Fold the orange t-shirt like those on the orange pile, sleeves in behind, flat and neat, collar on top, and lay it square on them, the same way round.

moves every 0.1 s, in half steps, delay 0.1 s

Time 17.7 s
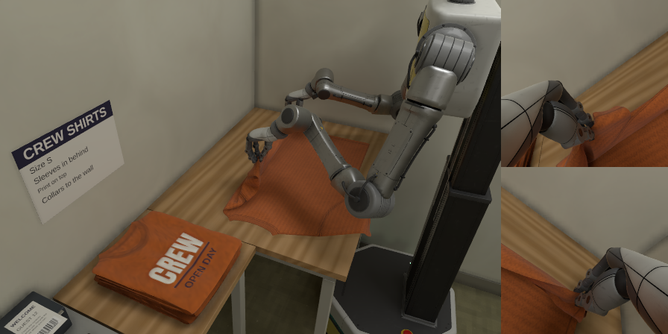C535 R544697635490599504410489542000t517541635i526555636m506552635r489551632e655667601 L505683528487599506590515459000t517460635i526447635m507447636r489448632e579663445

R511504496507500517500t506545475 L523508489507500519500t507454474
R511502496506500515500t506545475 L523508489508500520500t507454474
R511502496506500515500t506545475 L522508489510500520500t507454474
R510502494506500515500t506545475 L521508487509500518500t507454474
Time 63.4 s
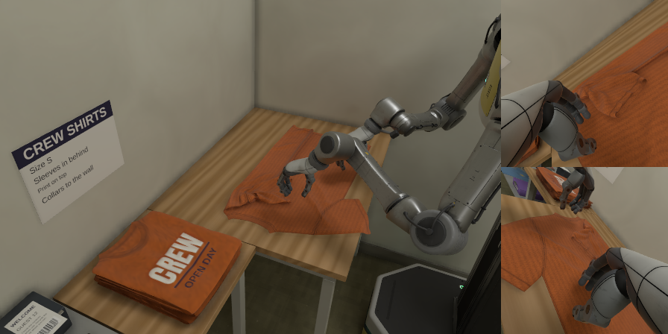C535 R592693535500600500400500493034t514525634i525576635m507576635r489576631e692664578 L540689486501600500591499458034t515474634i525424635m507424635r489423631e612658405

R569494567500520500500 L579498476e553508462
R569496567502520499500 L582500477500500500500
R567498568502520499500 L582500477
R567500568502518499500 L583502479
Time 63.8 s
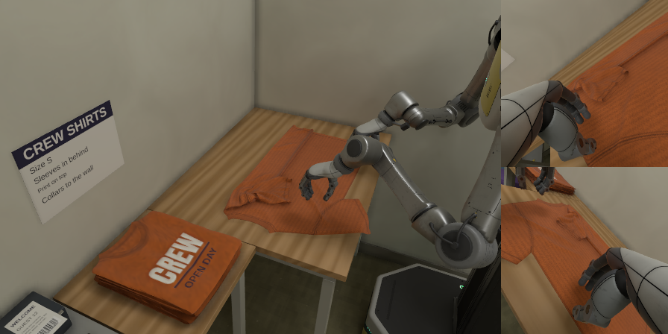C535 R606692550500600500400500508034t514525634i525576635m507576635r489576631e710663582 L557689481500600500591501458034t515474634i525424635m507424635r489423631e625660398

R567500568500518500500 L584504480
R566500566500518500500 L586506481
R503498501500500500500 L493498503500500500500
hold
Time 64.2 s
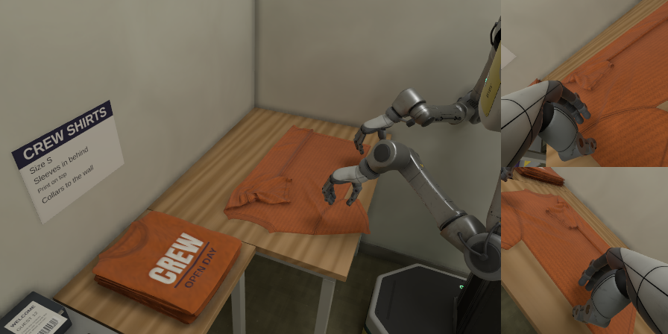C535 R611692555500600500401500513034t514525634i525576635m507576635r489576631e717661584 L571690478500600501591500458034t515474634i525424635m507424635r489424631e636661393

hold
hold
hold
hold
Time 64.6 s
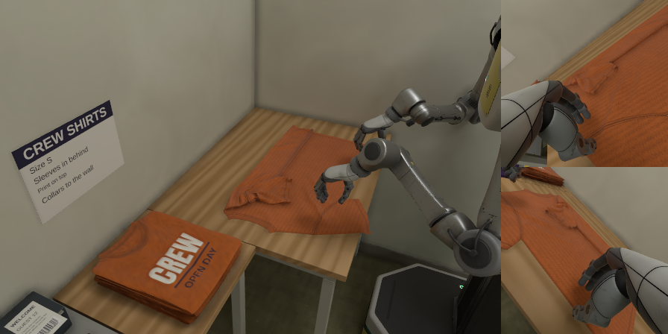C535 R612692555500600500401500513034t514525634i525576635m507576635r489576631e717661584 L564689479500600501591500458034t514474634i525424635m507424635r489423631e631661396

hold
R501498502e512526432
Re517538395
Re512532395
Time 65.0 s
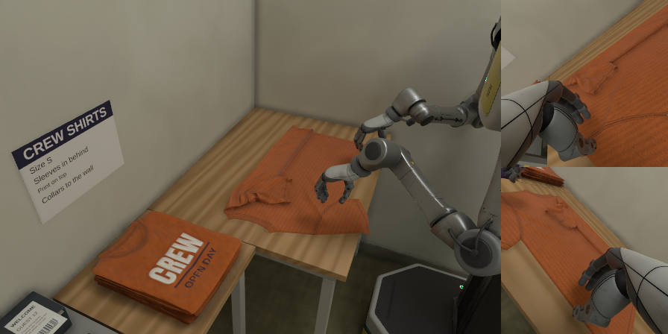C535 R612692556499600499401500513034t514525634i525576635m507576635r489576631e718663579 L564689480500600500591500458034t514474634i525424635m507424635r489423631e631661396

Re503522412
hold
hold
hold
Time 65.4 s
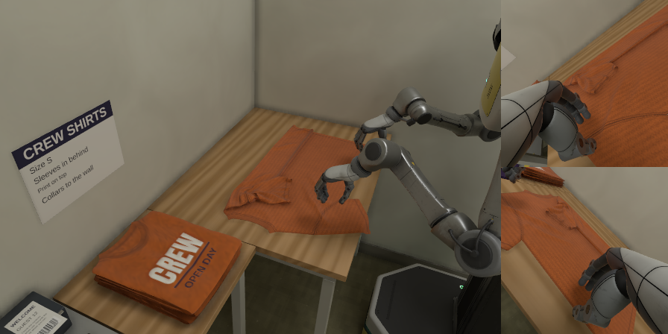C535 R612692555499600499401499513034t514525634i525576635m507576635r489576631e720668561 L564689479500600501591500458034t514474634i525424635m507424635r489423631e631661396

hold
hold
B501501500
L502498499 B504509496
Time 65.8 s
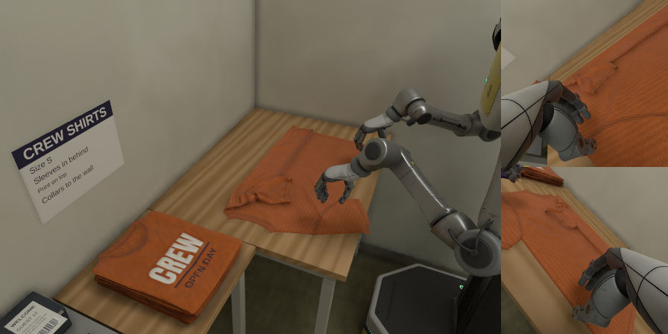C535 R612692555499600499401499513034t514525634i525576635m507576635r489576631e719668561 L564689479500600500591500458034t514474634i525424635m507424635r489423631e631661396

B510521489
B517535481
B523545476
B526550474
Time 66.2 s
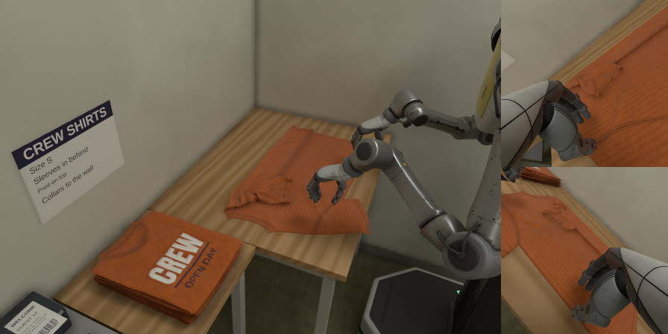C535 R604692550499600499402499518034t514525634i525576635m507576635r489576631e711668551 L553689477499600500589501454034t514474634i525424635m507424635r489423631e616660389

B526550474
B524546476
B519537480
B512524487
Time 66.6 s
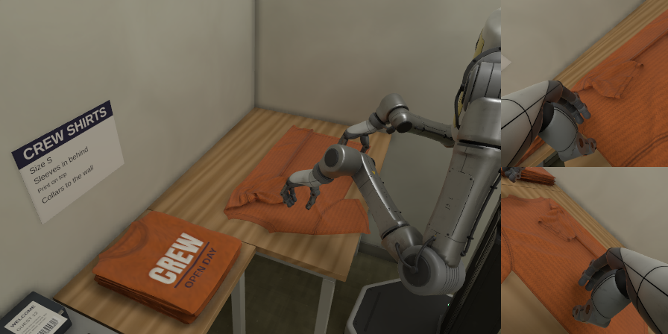C535 R590692543500600500403500525034t514525634i525576635m507576635r489576631e699668536 L534690473500600501585500448034t514474634i525424635m507424635r489423631e592661382

B505510494
hold
hold
hold
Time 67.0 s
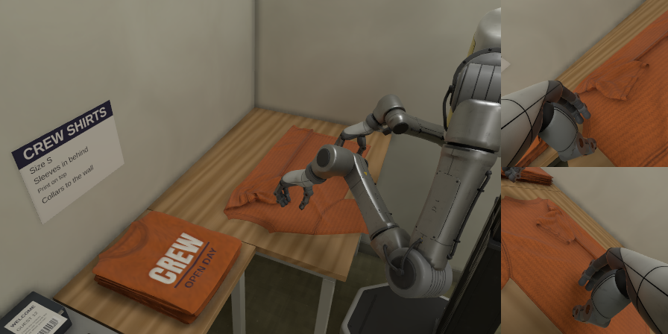C535 R590692543499600499403499526034t514525634i525576635m507576635r489576631e698668535 L533689474500600500585501447034t514474634i525424635m507424635r489423631e589661382

hold
hold
hold
hold
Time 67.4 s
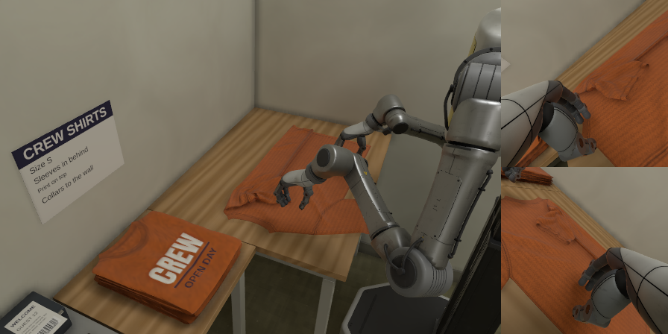C535 R589692542499600500403500526034t514525634i525576635m507576635r489576631e697668535 L532689473500600501585500447034t514474634i525424635m507424635r489423631e589660382

hold
R508498512 L512498504
R513498525500502500500 L521498508
R520500539 L535498511500498500500
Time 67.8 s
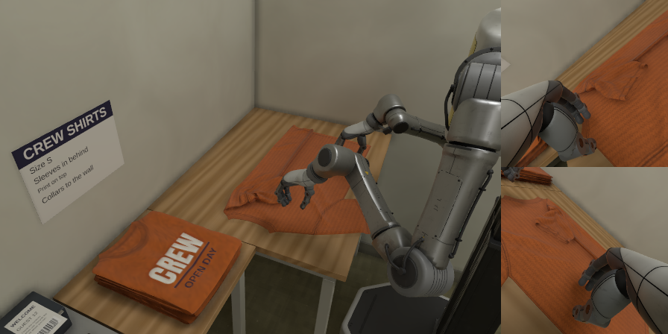C535 R591692545499600500404499526034t514525634i525576635m507576635r489576631e699667536 L535689474500600500585500447034t514474634i525424635m507424635r489423631e590661382

R526500552500504500500 L546498513500496500500
R533500567500506500500 L557500518500496500500
R537500573500506500500 L565502520500496500500
R539500575500506500500 L567502519500496500500
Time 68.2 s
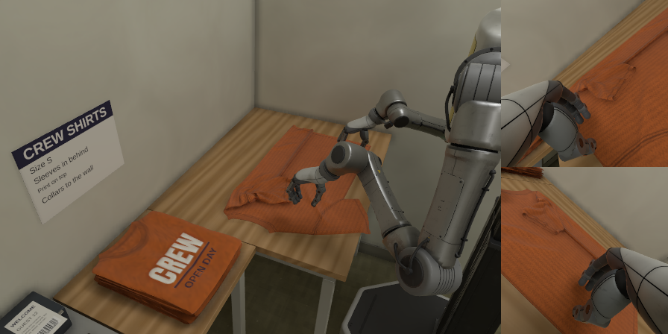C535 R597692558500600499404500530034t514525634i525576635m507576635r489576631e705664542 L546690478500600501586501449034t514474634i525424635m507424635r489423631e598664386

R536500572 L564502518500496500500
R536500567502506499500 L562504515500496500500
R534502564503506501500 L558504513499496498500e536508512
R532502558501506502500 L554504510499496498500
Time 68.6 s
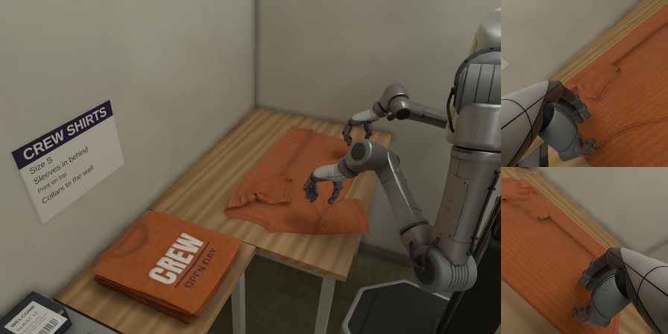C535 R604693573500600500406500533034t514525634i525576635m507576635r489576631e713659549 L559690481500600500588501452034t514474634i525424635m507424635r489423631e607667389

R530502554500506500500 L553504509500496500500
R530504550502506499500 L551506505500496500500
R527504547502506499500 L548508505500496500500
R526504540500506500500 L544508502500496500500
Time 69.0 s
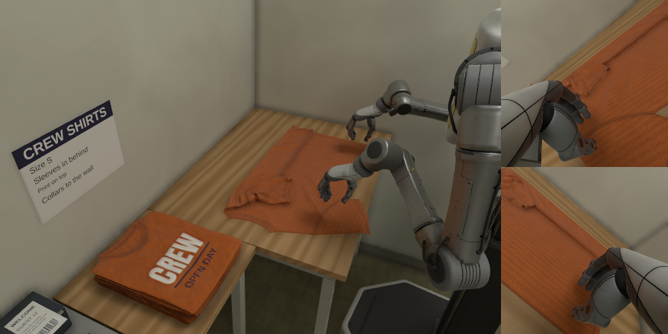C535 R610694584500600500407500537034t514525634i525576635m507576635r489576631e718656553 L570692483499600500589501455034t514474634i525424635m507424635r489423631e616667391

R524504537500506500500 L542510499499496498500
R522506534502506499500 L540510496499496498500
R521506529502506499500 L536512493500496500500e525496491
R520514523 L534518495
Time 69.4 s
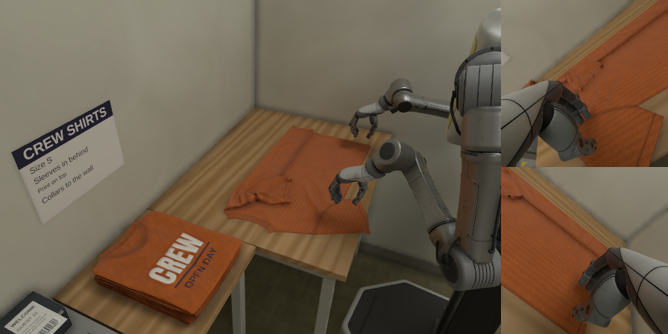C535 R615695591500600499409500541034t514525634i525576635m507576635r489576631e720654555 L577694483500600500591500458034t514474634i525424635m507424635r489423631e622667391

R517522520 L532528491
R514526515 L525532491
R513524509 L519530493
R508520505 L513526494
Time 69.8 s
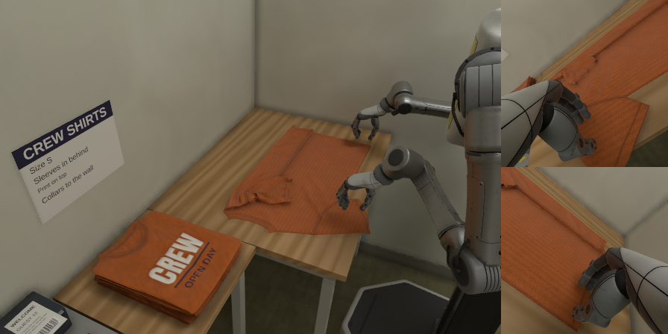C535 R618701596500600500409500541034t514525634i525576635m507576635r489576631e723652554 L584700482499600500591500458034t515474634i525424635m507424635r489423631e627665387

R506514501 L508518495
R502506499 L504510495
L502502496
R501498497
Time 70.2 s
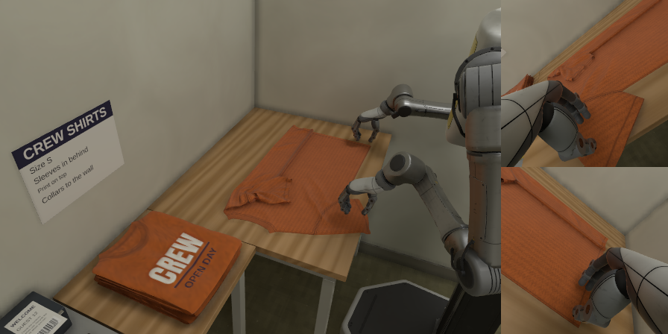C535 R619703597500600500409500542034t514525634i525576635m507576635r489576631e723652554 L585703481499600500591500458034t514474634i525424635m507424635r489423631e628665386

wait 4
R500498496 L498500497
hold
hold
hold
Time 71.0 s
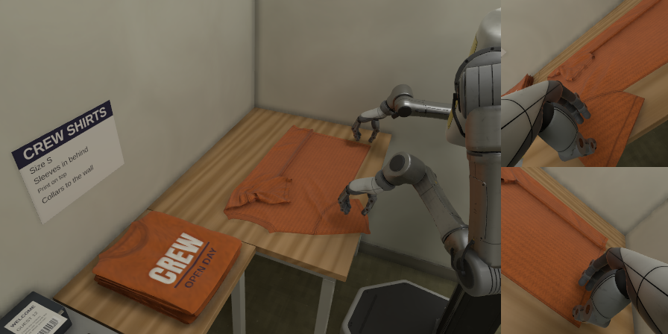C535 R619703596500600500409500542034t514525634i525576635m507576635r489576631e723653554 L584703481500600500591500458034t514474634i525424635m507424635r489423631e628665386

R499508498 L501508497
R499518498 L499518498
R498524497 L498526501502500499500
R498526497501502502500 L498528501e491500497
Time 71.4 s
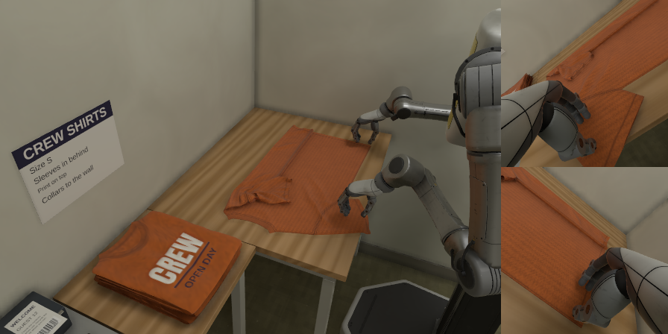C535 R619706596500600500409500541034t514525634i525576635m507576635r489576631e722653553 L584706482500600500591500458034t514474634i525424635m507424635r489423631e628665386

R499526498 L497526499
R499522498 L499522498
L499514498
R501502497
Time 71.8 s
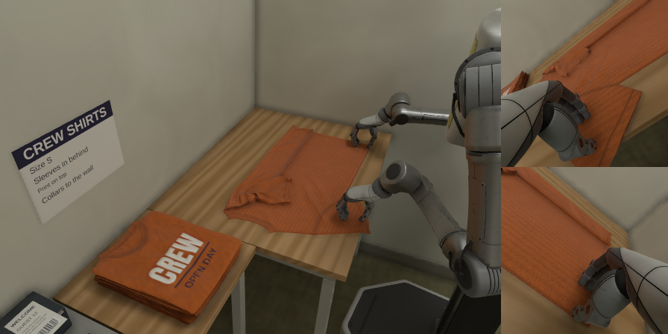C535 R618711596499600500409499542034t514525634i525576635m507576635r489576631e721655551 L584711482500600500591500458034t514474634i525424635m507424635r489423631e627665386

hold
L501498497
hold
R500500500 L501500497
R500502500 L501502497
R501504497 L501504497
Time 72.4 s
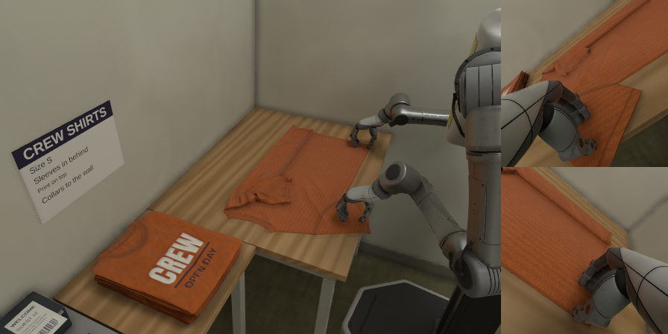C535 R618712596499600500409499542034t514525634i525576635m507576635r489576631e721655551 L584711482500600500591500458034t514474634i525424635m507424635r489423631e627665385

R501504497 L502504499
R501504497 L502504499
hold
L499504498
Ri500500501
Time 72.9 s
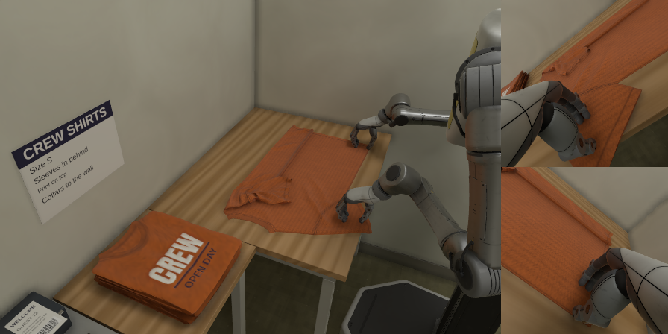C535 R618712596499600500409499542034t514525634i525576635m507576635r489576631e721655550 L584712482500600500591500458034t514474634i525424635m507425635r489423631e627665385

Lm500499501
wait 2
R501506497 Lt500500501
Ri501501500m500501501
R501504497 Lm500498501
Lt500501500i500500501
Ri500501500
Lm499498501
Rt500500499
Ri500502500
Li500499500m500498500
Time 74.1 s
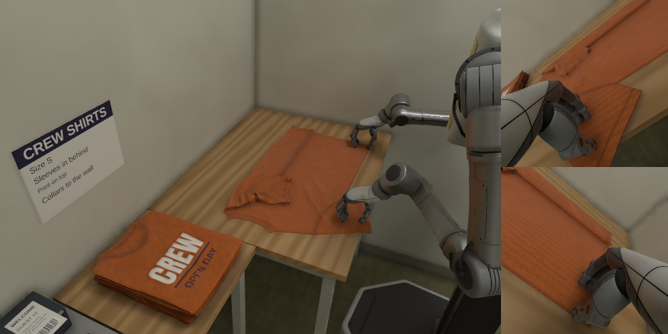C535 R618712596499600500409499542034t514525633i525576635m506576635r489576631e721655550 L584712482500600501591501458034t514475634i525425636m506424636r489423631e627665385

Ri500499500m500499500 Lt500498500i500503500m500501500r500501500
R499504498t500503501i500496500m500495500r500496500 L499506498t501494500i500507500m501505500r500505500
R496504500 L497504499
R496504500t500503500i500495500m500495500r500496500 L496504500t501494500i500508499m500505500r500505500
R496506500t501505500i500496500m500495500r500496500 L494506502t501495500i500508499m500505500r500505500
